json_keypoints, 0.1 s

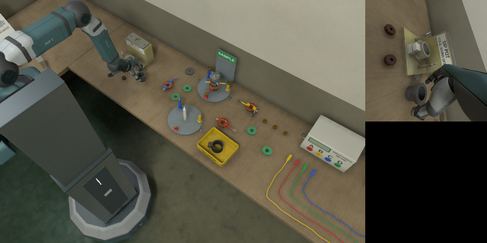R 120 -555 50, -35 -26 -90, 60 -80 0, 45, tips 15 6 124, 15 88 126, 6 44 74. Base. Camera -831 28 1279, 39 -35 -85, -73 -68 -5
{"arm": {"points": [161.6, -524.0, 157.9, 100.2, -529.1, 49.9, 139.6, -581.1, 49.6], "thumb": [15.0, 5.6, 124.5], "index": [15.3, 87.9, 125.7], "middle": [6.4, 43.8, 74.3]}, "base": [0.0, 0.0, 0.000]}

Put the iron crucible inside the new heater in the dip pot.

{"arm": {"points": [161.3, -523.0, 155.0, 100.6, -529.1, 46.9, 139.2, -579.7, 46.8], "thumb": [14.9, 7.6, 124.5], "index": [15.3, 86.3, 125.7], "middle": [6.4, 43.9, 74.1]}, "base": [0.1, 0.0, 0.000]}
